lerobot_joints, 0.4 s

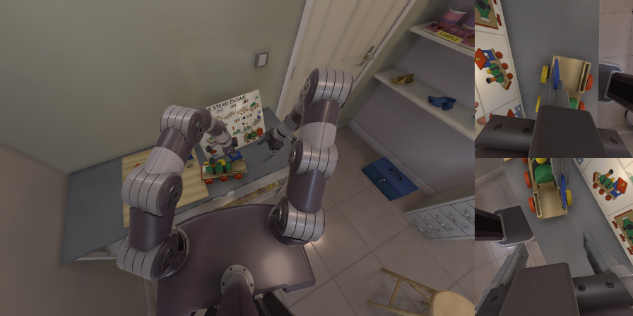R joints 22 49 -9 117 -137 -42 32, 426 -224 169, 2 49 -87, 100 -3 1, 94. L joints -27 45 22 79 33 30 -92, 465 -86 123, 0 -30 -95, -100 2 0, 4. Torso joints 796. Base. Camera 10 -15 837, 51 -10 -85, -19 -98 0
{"right_j1.pos": 21.6, "right_j2.pos": 49.5, "right_j3.pos": -8.9, "right_j4.pos": 116.6, "right_j5.pos": -136.6, "right_j6.pos": -42.1, "right_j7.pos": 32.2, "right_grip.pos": 100, "left_j1.pos": -27.1, "left_j2.pos": 45.2, "left_j3.pos": 22.0, "left_j4.pos": 78.6, "left_j5.pos": 32.7, "left_j6.pos": 30.1, "left_j7.pos": -91.9, "left_grip.pos": 4, "t1.pos": 796.4, "forward.pos": 0.0, "left.pos": 0.0, "turn_left.pos": 0.0}

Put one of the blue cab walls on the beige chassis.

{"right_j1.pos": 21.6, "right_j2.pos": 49.6, "right_j3.pos": -9.0, "right_j4.pos": 116.4, "right_j5.pos": -136.7, "right_j6.pos": -42.2, "right_j7.pos": 32.4, "right_grip.pos": 100, "left_j1.pos": -29.2, "left_j2.pos": 47.8, "left_j3.pos": 19.6, "left_j4.pos": 77.7, "left_j5.pos": 24.4, "left_j6.pos": 30.2, "left_j7.pos": -82.4, "left_grip.pos": 0, "t1.pos": 796.3, "forward.pos": 0.0, "left.pos": -0.1, "turn_left.pos": 0.0}
